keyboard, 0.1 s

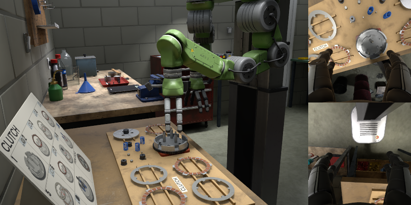R 197 374 1285, 0 100 0, 38 0 -93, 126, tips 18 -74 147, 18 74 147, -18 74 147, -18 -74 147. L 54 294 845, 0 100 0, 6 0 100, 126, tips 18 74 147, 18 -74 147, -18 -74 147, -18 74 147. Base. Camera 430, -1 26 97, 100 4 0

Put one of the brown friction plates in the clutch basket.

L> d5 f4 s10 e7
